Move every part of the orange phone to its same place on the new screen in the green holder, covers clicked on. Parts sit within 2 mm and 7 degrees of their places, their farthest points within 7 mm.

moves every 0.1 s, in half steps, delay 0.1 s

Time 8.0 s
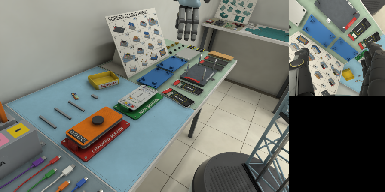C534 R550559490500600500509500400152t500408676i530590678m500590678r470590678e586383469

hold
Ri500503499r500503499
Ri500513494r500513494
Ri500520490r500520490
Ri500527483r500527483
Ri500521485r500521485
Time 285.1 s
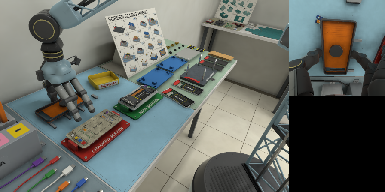C534 R435612398503600498583496444079t500447676i530619661m500549678r470619661e535491415

Ri500492506r500492506
Rt500509499i500492505r500492505
Ri500492505r500492505
Ri500492505r500492505
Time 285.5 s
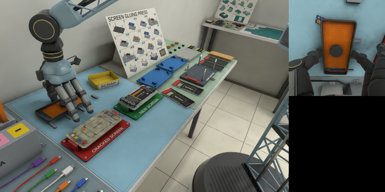C534 R435612398503600498583496444079t500447676i530609668m500550678r470609669e535491415

R500498500i500492505r500492505
R500496500i500492504r500492505
R500490500i500493504r500493503
R500484500i500494503
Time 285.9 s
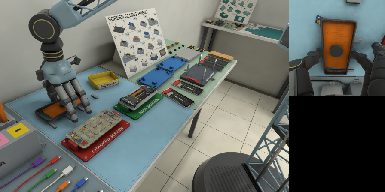C534 R435612398503600498583496444079t500447676i530599674m500550678r470600674e535490416

R500480500
R500476500r500498501
R501470501
R507462501
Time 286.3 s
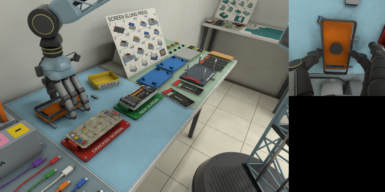C534 R435607398503600498583497444079t500448676i530595676m500550678r470596676e536486416

R517460505
R537466511
R557476519
R578486523
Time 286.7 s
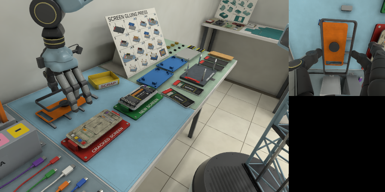C534 R441600399502600498583497444079t500448676i530595676m500550678r470595676e539472420

R594494527500500500500
R602498530
R604498531501500499500
R602498530501500499500e537426516
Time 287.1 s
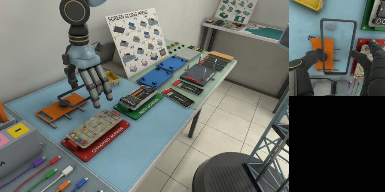C534 R460599405501600498583498444079t500448676i530595676m500550678r470595676e546454427

R601498528
R601498528
R602500530500500500500
R602500530
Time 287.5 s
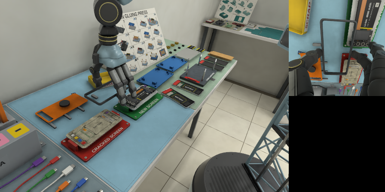C534 R482599411501600499583499444079t500448676i530595676m500550678r470595676e554440430

R601498528
R587502526501498499500
R568508522
R544518512
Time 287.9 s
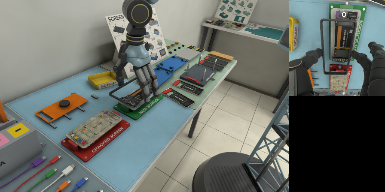C534 R501599417500600500583500445079t500448676i530595676m500550678r470595676e560432432

R526526505
R511528503
R504524501
R500514500
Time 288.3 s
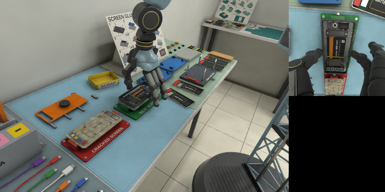C534 R506604418501600500583499445079t500448676i530595676m500550678r470595676e559434432

hold
hold
hold
R500500506500502500500
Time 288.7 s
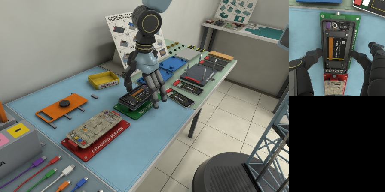C534 R506606418501600500583499445079t500448676i530595676m500550678r470595676e558435432

R500500508
R500500506500502500500
R501502501
R501504501
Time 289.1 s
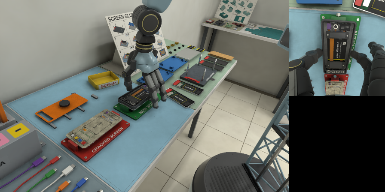C534 R506606419501600500583499444079t500447676i530595676m500549678r470595676e558435433

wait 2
R501502501
R501500501
R501496501
R501492501
R501492501
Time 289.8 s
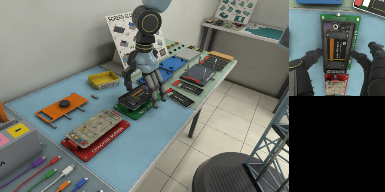C534 R506605419501600500583499444079t500447676i530595676m500549678r470595676e559435433

hold
hold
hold
R501500501500498500500
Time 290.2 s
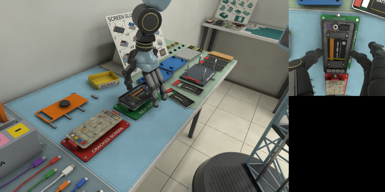C534 R506605419501600500583499444079t500447676i530595676m500549678r470595676e559434433

R501500501500496500500
R501504501500496500500
R500506500
R500506500
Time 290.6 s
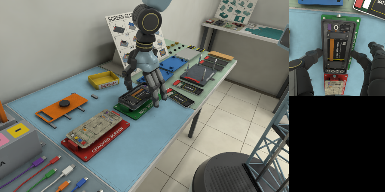C534 R506605419501600500584499446079t500447676i530595676m500549678r470595676e559435433

R500504500
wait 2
Rt500504500m500494500
Rt500499500m500499500
Rm500501500
R500502500
Rt500499500m500501500
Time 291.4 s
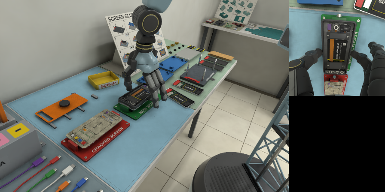C534 R506606419501600500584499446082t500446676i530595676m500551678r470595676e558435433

Rm500501500
Rt500496501m500504500
Rt500495501
Rt500493501i500507497m500504500r500507497
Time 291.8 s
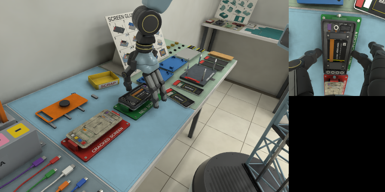C534 R506606419501600500584499446088t500443676i530595676m500554678r470595676e558435433

Rt500491500i500517491m500506500r500517491
Rt500490499i500522486m500508500r500520488
Rt500492499i500518487m500507500r500519487
Ri500512491r500514490
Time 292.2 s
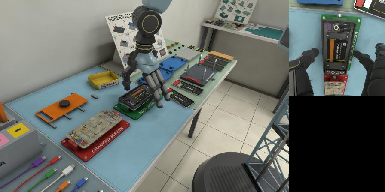C534 R506606419501600500584499446106t500433676i530616664m500562678r470615665e558435433

Ri500508494r500509493
Rt500501500i500504496
R500494500i500502498r500502498
R500486500t500502500i500503497
